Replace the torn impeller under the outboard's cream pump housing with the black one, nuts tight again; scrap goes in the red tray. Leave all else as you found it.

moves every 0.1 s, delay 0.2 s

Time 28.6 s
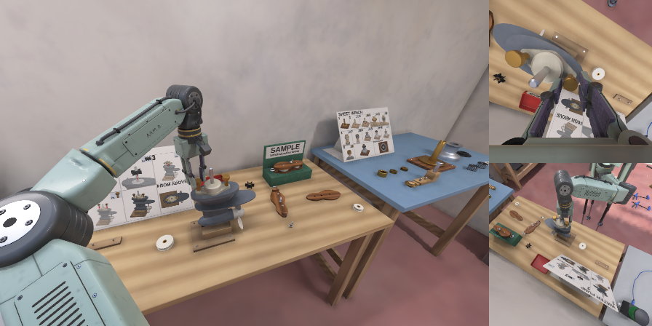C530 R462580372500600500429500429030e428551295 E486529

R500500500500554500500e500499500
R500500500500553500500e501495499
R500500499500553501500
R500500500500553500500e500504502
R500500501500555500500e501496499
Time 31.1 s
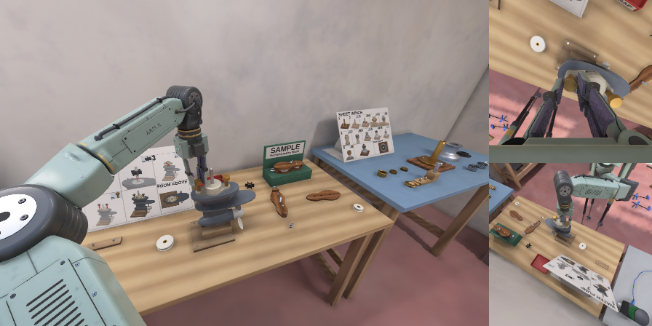C530 R462580372500600500566500575024e429547293 E486529

R500500501500447500500
R500500501500447500500e501497499
R500500501500445500500
R500500501500446500500e499503500
R500500501500447500500
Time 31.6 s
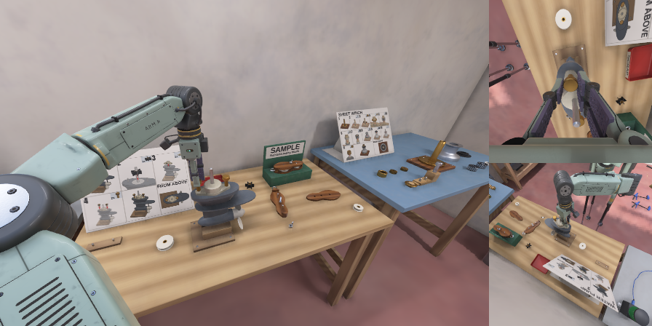C530 R462580372500600500476500597024e430541291 E486529

R500500501500447500500
R500500501500446500500e500500501
R500500501500445500500
R499500501500447500500e500503502
R499500501500447500500
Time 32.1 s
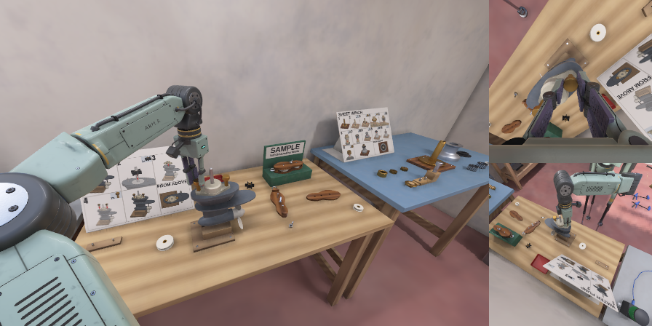C530 R462580372500600500406500534024e430541291 E486529

R499500501500447500500
R499500501500446500500e500500501
R499499501500446500500
R499499501500447500500e499503502
R499499501500446501500
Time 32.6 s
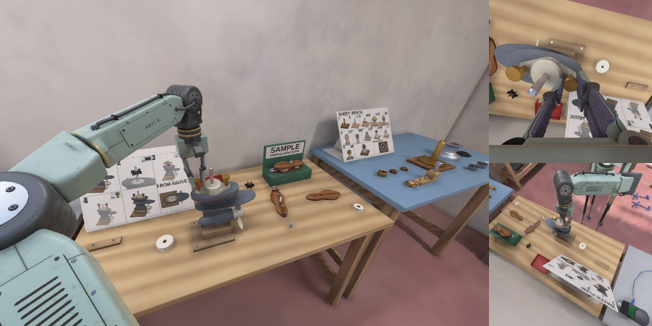C530 R462580372500600500418500442024e430540291 E486529

R499499501500446501500e500502501
R499499500500445500500
R499499500500446500500
R499499500500447501500e502494497
R499499500500446501500e500500500
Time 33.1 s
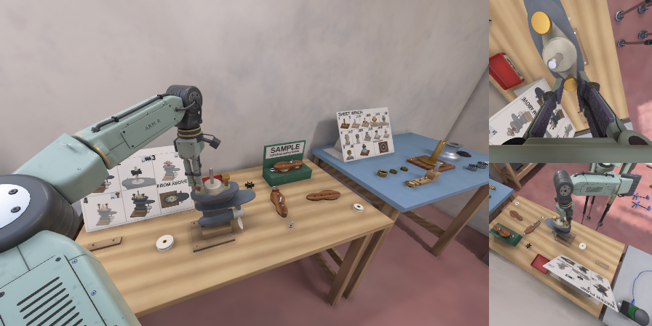C530 R462580372500600500502500400024e430541291 E486529

R500499500500451500500
R500499500500468500500
R500498500500488500500
R500497500
R500497500
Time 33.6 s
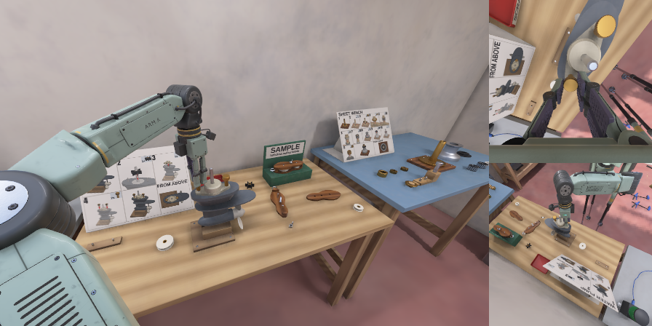C530 R462579372500600500576500435024e431539290 E486529

hold
R500499500
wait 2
R500496500
R500491500
R500483500
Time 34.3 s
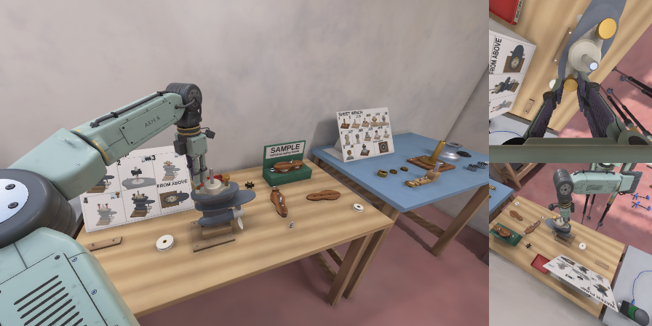C530 R462579372500600500577500436024e431539290 E486529

R500476500
R501474500
R500475500
R500482500
R500488500e506492499
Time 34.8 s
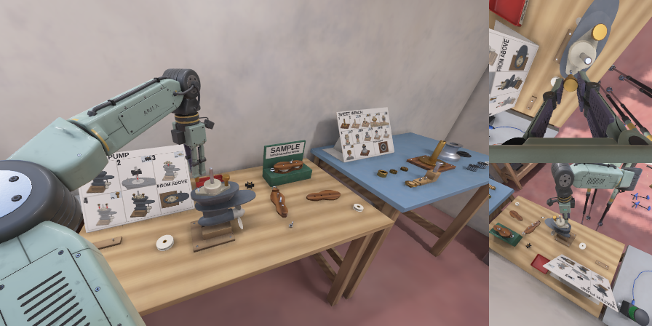C530 R462569372500600500577500436024e434536291 E486529

Re504494499
R500498500
hold
hold
R494503499500503500500
R487508498500507500500
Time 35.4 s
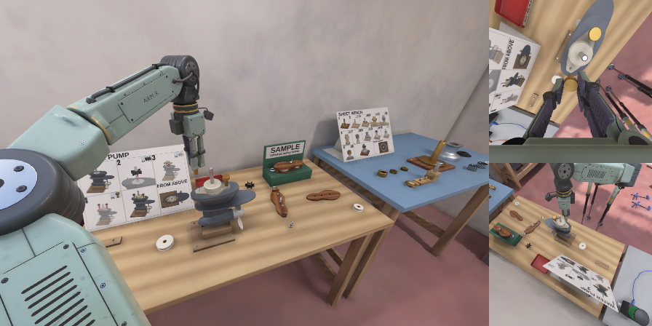C530 R462564372500600500577500436024e437533291 E486529

R476515497500513500500
R465520496500518500500
R456525494500523500500
R452527494500525500500e479521485
R451529494500526500500e480521484
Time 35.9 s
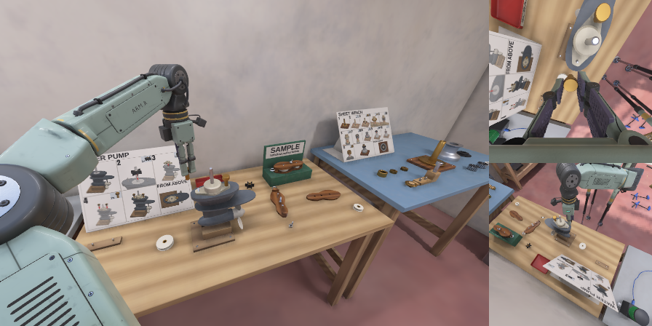C530 R453569371500600500564500424024e431538288 E486529

R450529494500527500500e482521487
R451528494500527501500e484521488
R451528493500527501500e486521489
R451528493500527501500e488520490
R451528494500526500500e490519492
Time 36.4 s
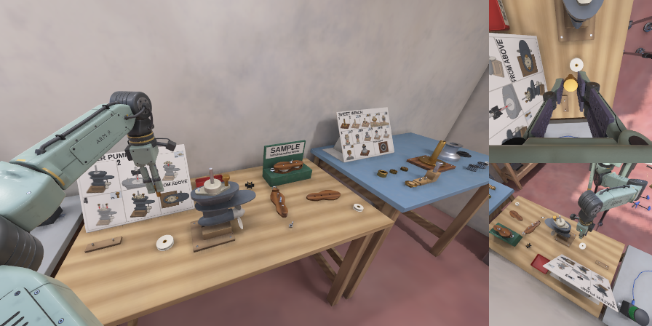C530 R427584368501600500522500403024e421549281 E486529

R450528494500527500500e491520494
R451528494500527501500e493518496
R451528494500526501500e495516498
R451528494500527501500e497515500
R451528494501527501500e497515504
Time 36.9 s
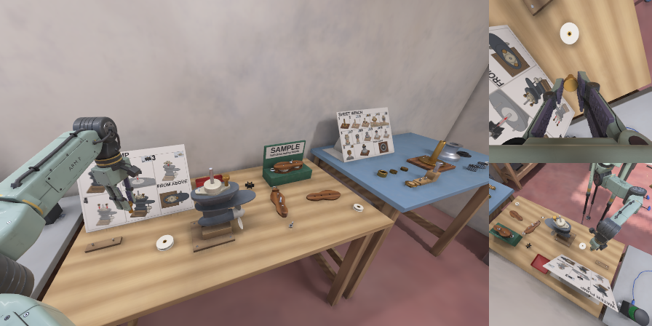C530 R401599364501600500474500403024e416560278 E486529

R451528494500527501500e501516506
R454527495500525501500e503513511
R458524496500523501500
R465520496500519501500
R473515497501515501500
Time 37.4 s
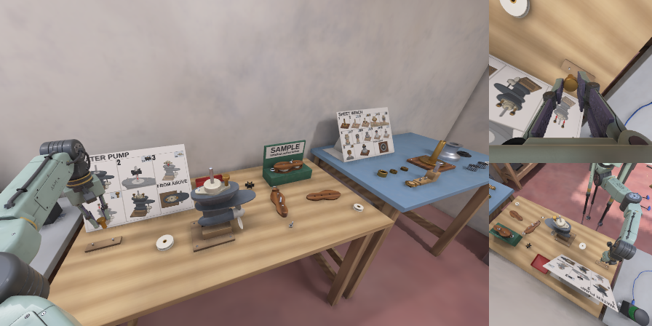C530 R376614361501600500433500426024e415568281 E486529

R482510499501510501500
R490505500500506501500
R495501501
R498500501500502500500
hold
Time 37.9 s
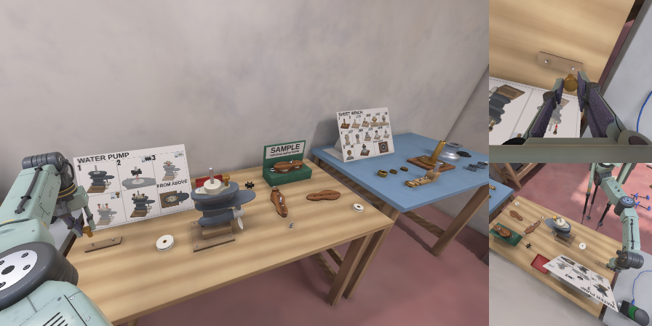C530 R363622359500600500417500445024e418572289 E486529

hold
hold
R500503498
R502506496
R503510493
R504511492
